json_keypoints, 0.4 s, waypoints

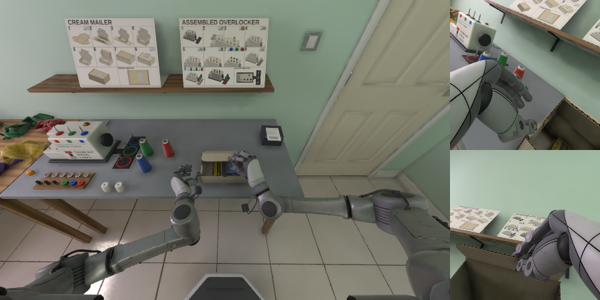R 565 -35 949, 75 57 -32, 41 -2 91, 0, tips 17 41 134, 29 53 135, 6 56 135, -11 58 131. L 539 136 896, 82 -36 -44, -46 -87 -14, 30, tips 15 -27 134, 25 -74 135, 6 -72 136, -11 -68 130. Base. Head 0 46. Camera 134 0 1449, 69 0 -72, 0 -100 0
{"right": {"points": [474.5, -103.7, 987.9, 560.6, -34.7, 939.8, 568.8, -35.1, 958.0], "thumb": [17.0, 41.2, 134.3], "index": [28.7, 53.0, 135.2], "middle": [6.4, 56.1, 135.1], "ring": [-11.1, 57.7, 131.1]}, "left": {"points": [441.1, 179.5, 949.3, 527.9, 114.0, 892.7, 551.0, 157.6, 899.7], "thumb": [14.7, -26.8, 133.6], "index": [25.3, -73.9, 135.3], "middle": [5.8, -71.6, 135.7], "ring": [-11.5, -67.6, 130.3]}, "base": [0.0, 0.0, 0.000], "head": [0.002, 0.801]}

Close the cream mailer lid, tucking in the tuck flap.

{"right": {"points": [475.3, -103.7, 988.4, 561.3, -34.6, 939.9, 569.7, -35.1, 958.4], "thumb": [20.1, 71.7, 119.9], "index": [20.7, 37.5, 127.7], "middle": [5.4, 47.6, 130.4], "ring": [-10.9, 51.4, 129.4]}, "left": {"points": [437.0, 186.9, 953.7, 523.6, 122.6, 895.8, 545.9, 164.8, 902.4], "thumb": [14.7, -28.3, 134.7], "index": [24.7, -73.3, 135.3], "middle": [6.8, -72.6, 135.5], "ring": [-11.5, -73.0, 131.2]}, "base": [-0.5, -0.5, 0.000]}
